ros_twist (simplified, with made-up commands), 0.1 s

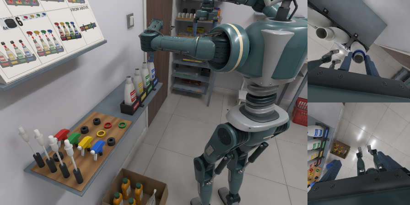R 411 68 355, 0 0 -100, 0 -100 0, 110. L 553 341 187, 3 17 -99, 96 -27 -2, 38. Base. Camera -511 702 611, 78 -28 -56, -33 -94 1

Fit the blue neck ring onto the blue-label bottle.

right_twist: {linear: {x: 0.000, y: 0.000, z: 0.000}, angular: {x: 0.00, y: 0.00, z: 0.00}}
right_gripper: {position: 0.110}
left_twist: {linear: {x: 0.000, y: 0.000, z: 0.000}, angular: {x: 0.00, y: 0.00, z: 0.00}}
left_gripper: {position: 0.054}
cmd_vel: {linear: {x: 0.000, y: 0.000}, angular: {z: 0.00}}
